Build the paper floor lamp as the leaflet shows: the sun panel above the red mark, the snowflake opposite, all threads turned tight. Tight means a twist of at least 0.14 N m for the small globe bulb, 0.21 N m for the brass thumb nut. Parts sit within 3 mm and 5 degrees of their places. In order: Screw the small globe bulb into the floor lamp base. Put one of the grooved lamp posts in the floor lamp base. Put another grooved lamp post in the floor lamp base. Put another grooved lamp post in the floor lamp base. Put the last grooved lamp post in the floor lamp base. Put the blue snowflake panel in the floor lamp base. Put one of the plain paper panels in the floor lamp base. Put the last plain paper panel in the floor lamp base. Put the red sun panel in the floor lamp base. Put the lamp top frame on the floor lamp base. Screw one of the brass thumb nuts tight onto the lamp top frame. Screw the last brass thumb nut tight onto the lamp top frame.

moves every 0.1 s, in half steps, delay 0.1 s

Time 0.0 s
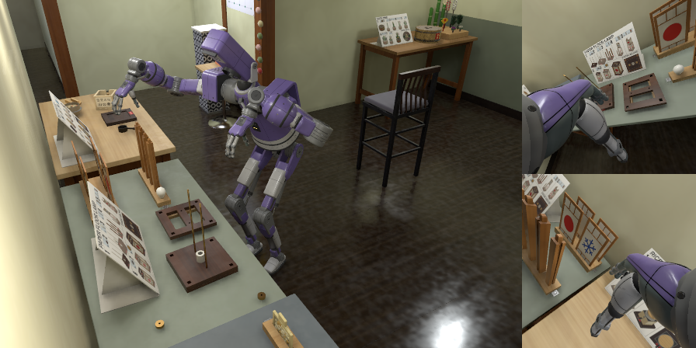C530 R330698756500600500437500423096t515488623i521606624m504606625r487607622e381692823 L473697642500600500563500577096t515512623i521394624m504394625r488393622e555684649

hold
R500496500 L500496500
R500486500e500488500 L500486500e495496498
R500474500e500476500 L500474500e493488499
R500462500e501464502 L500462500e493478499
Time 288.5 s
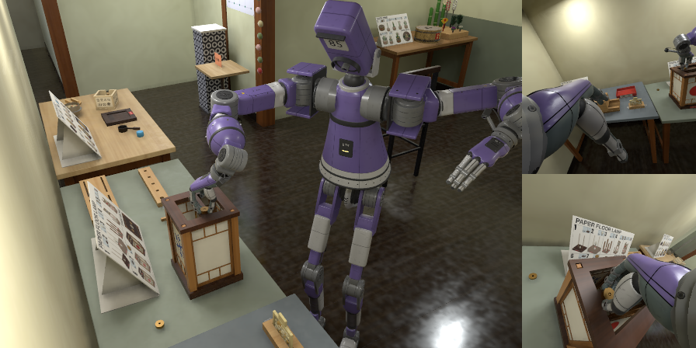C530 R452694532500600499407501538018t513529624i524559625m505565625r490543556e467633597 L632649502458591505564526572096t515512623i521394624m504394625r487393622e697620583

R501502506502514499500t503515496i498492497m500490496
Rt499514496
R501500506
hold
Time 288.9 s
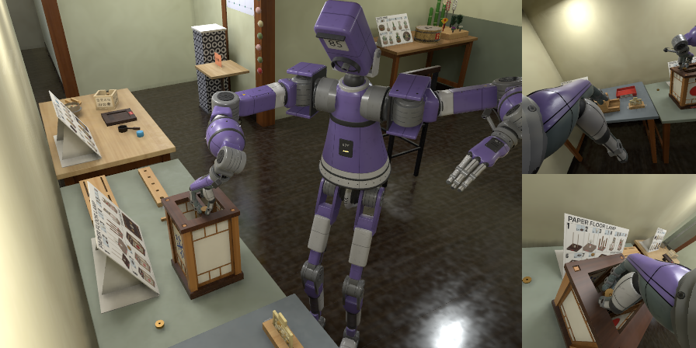C530 R452694532500600499411501545014t519531624i524557624m505564625r490543556e468634595 L632649502458591505564526572096t515512623i521394624m504394625r487393622e697620583

Rt498514496
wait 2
Rt499507498i499497499m500495498
Rt501500500i500501500m500499500
Rt500499500m500501500
R501502506500498500500t500499500i500502500m500502500
R503502510503478501500t499500499i500501500m500503500
R505502511503454501500t498500499i500502500m500504500
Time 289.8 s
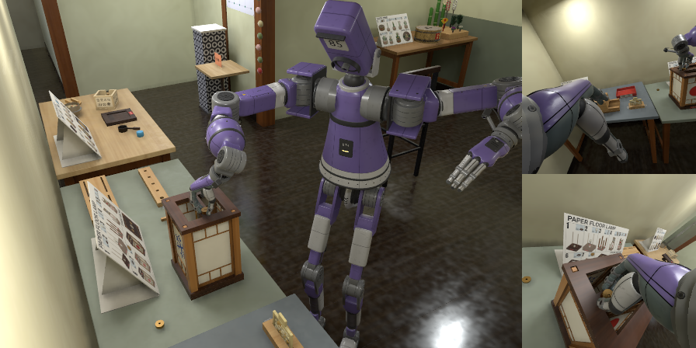C530 R452694532500600499410501545020t521527624i524559625m505565625r490543556e468634595 L632649502458591505564526572096t515512623i521394624m504394625r487393622e697620583

R502500508500424500500t496498499i500509500m500504500r500498504e469484564
R501500506500406500500t493500500i499501500m501498500r500497511e466482580
R502500504500414500500t495500500i499500500
R503500501499438498500t497499500i500501500
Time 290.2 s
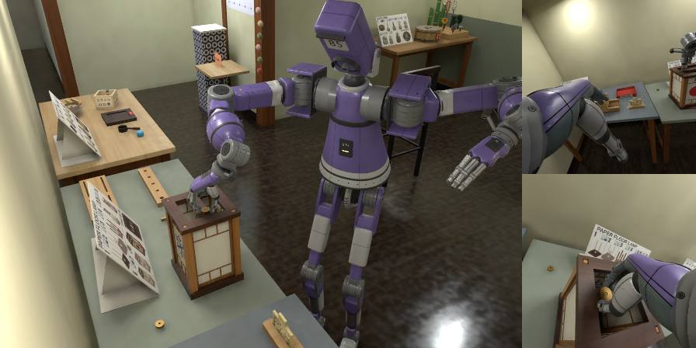C530 R452694534499600501401499488027t516524624i524565625m506568625r490540562e461631611 L632649502458591505564526572096t515512623i521394624m504394625r487393622e697620583

R501498497499466498500i500501500m500496501
R502500499500486500500t500499501m500496501
Rm500496500
Rm500494500
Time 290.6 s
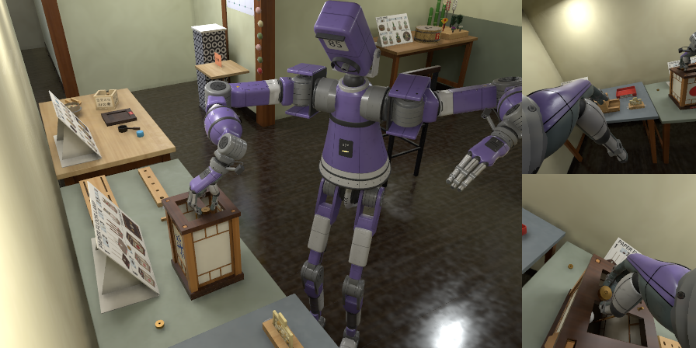C530 R453694533500600500406500466027t515523624i524567626m506563626r490540566e460631615 L632649502458591505564526572096t515512623i521394624m504394625r487393622e697620583

R500500500t500504499i500497499m500497499
Rt501510498i499494499m500495498r500500498
Rt501516496i499492498m499493496r500500497
Rt501515496i499492498m499493496r500500497
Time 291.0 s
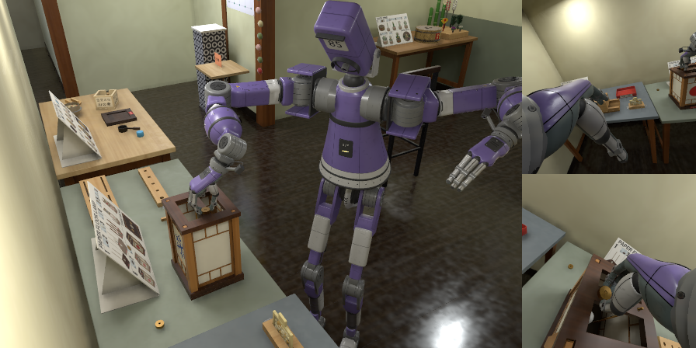C530 R452694533500600500406500466019t515528624i524565625m506560625r490540565e460631615 L632649502458591505564526572096t515512623i521394624m504394625r487393622e697620583

R502500499500502500500t501515496i499490497m499492496r500500497
R502498495499514498500m500494498r500500497
R503498492499526498500i498489497r500500497
R503498492500534500500t503514496r500500497
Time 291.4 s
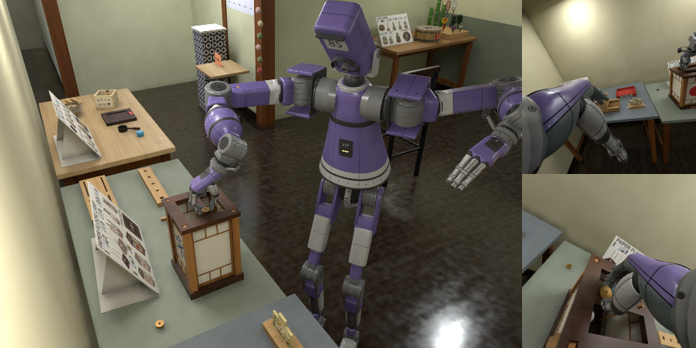C530 R453694533500600500404500473016t513530623i524564625m505557624r490540562e460632614 L632649502458591504564526572096t515512623i521394624m504394625r487393622e697620583

R501498493500540500500r500501497e513496460
R502498495500540500500t507515496m500494498
R502498495500538500500r500501497
R502498495500536500500
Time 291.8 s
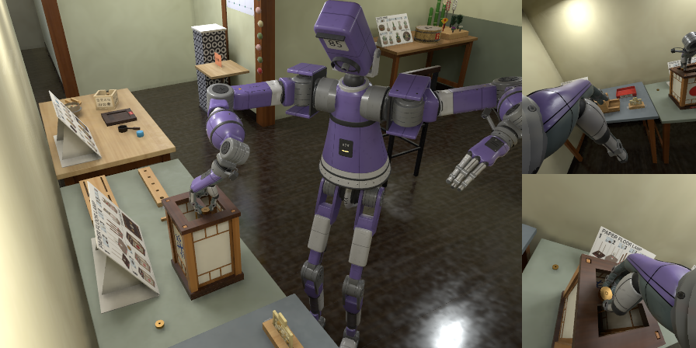C530 R453694533500600500400500501016t510530623i524563625m506557624r490541558e463631606 L632649502459591504564526572096t515512623i521394624m504394625r487393622e697620583

R500498496500534500500t511515496r500501498
R499498494498532501500
R498498496498530501500
R498498496500528500500t511515496m500498499r500501500
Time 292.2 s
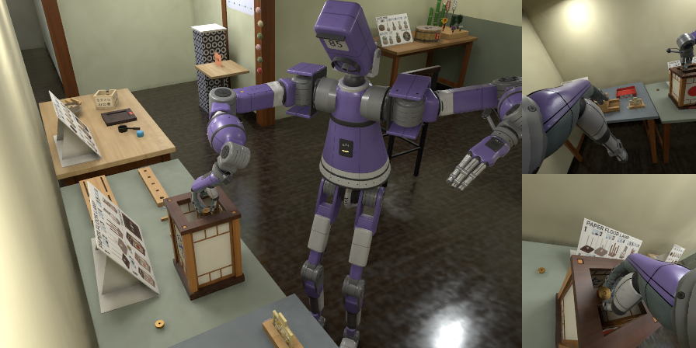C530 R453694533501600500404501527013t511530623i524562625m506554623r490542556e465633599 L632649502458591504564526572096t515512623i521394624m504394625r487393622e697620583

R496500496500526500500
R496500496500524500500i498491497m500501501
R496500497500520500500
R498500496501512502500t506515496i499491498m500496499
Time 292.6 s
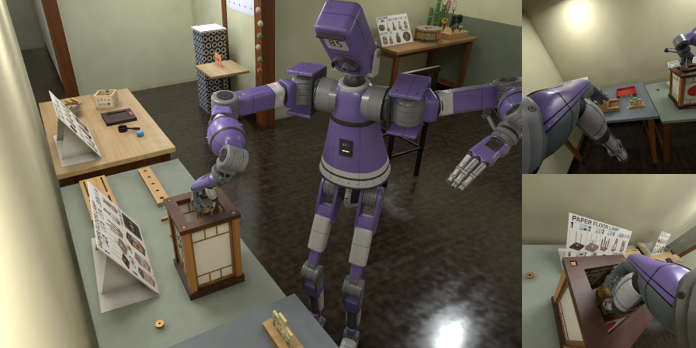C530 R453694533501600500409501541012t510531623i524562625m506554623r490543556e467634596 L632649502458591504564526572096t515512623i521394624m504394625r487393622e697620583

hold
hold
Rt507514496i498488497m500497499
hold
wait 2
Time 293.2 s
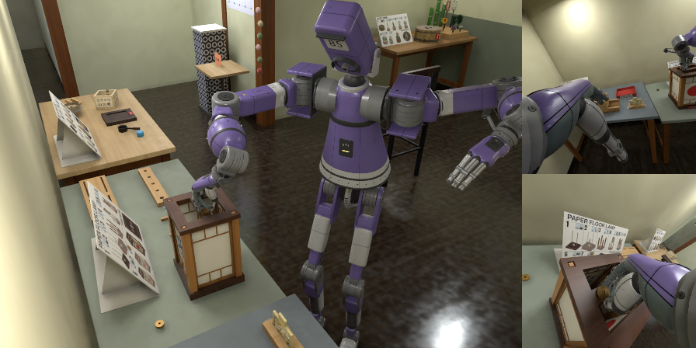C530 R453694533500600501410500544007t509533623i524562626m506548622r490543556e468634595 L632649502458591504564526572096t515512623i521394624m504394625r487393622e697620583

Rt507515496
Rt507509498i499493498m500504501r500499502
Rt506498501i500501499m501514503r500498506
Rt506491501i500507499m501520503r500499507
Rt507490501i500508499m501517502r500499506
R496500496t509491501i500507500m500510501r500499505
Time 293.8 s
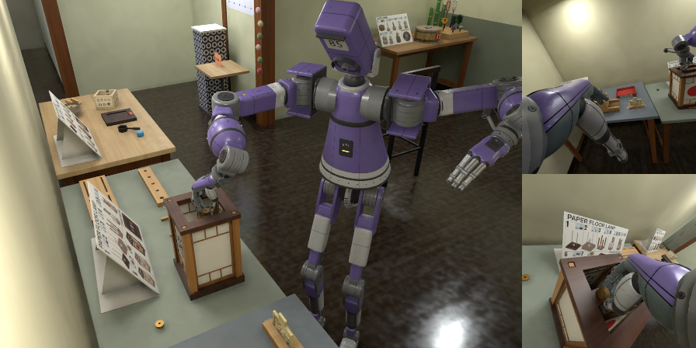C530 R453694533500600501410500544016t508531623i524564625m506560624r490541561e468634595 L632649502458591504564526572096t515512623i521394624m504394625r487393622e697620583

Rt508496500i500503500
Rt505498500
Rt503500500
Rt501502501
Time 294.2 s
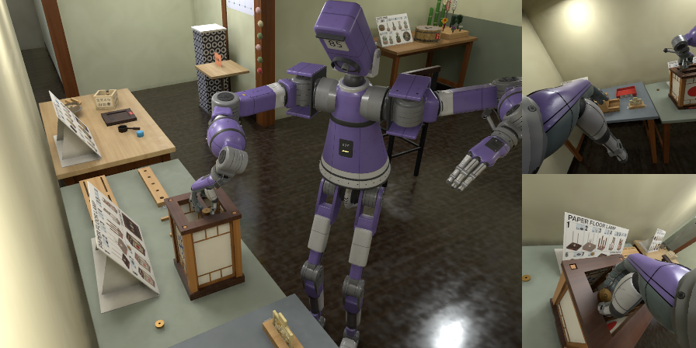C530 R453694532500600500410500544035t517520624i524570625m506570625r490540566e468634595 L632649502458591505564526572096t515512623i521394624m504394625r487393622e697620583

hold
Rt499504500
hold
Rt499505499
R500500500500498500500t498505499
R501500497500480500500e493490513
R502500495498456501500t498505499
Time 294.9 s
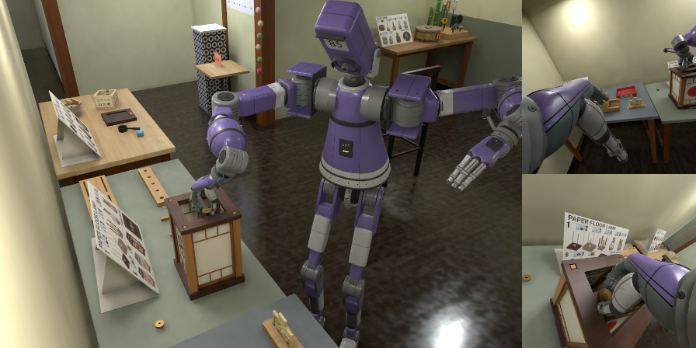C530 R453694532500600500410500544033t517522625i524570625m506570625r490540566e468634595 L632649502458591505564526572096t515512623i521394624m504394625r487393622e697620583

R501500497497430499500
R499500498499414498500t499501500i500499501m500497500e470488571
R500500500500422500500t500499500i500497500m500495500
R501500502498442501500t500499500i500496500m500495500
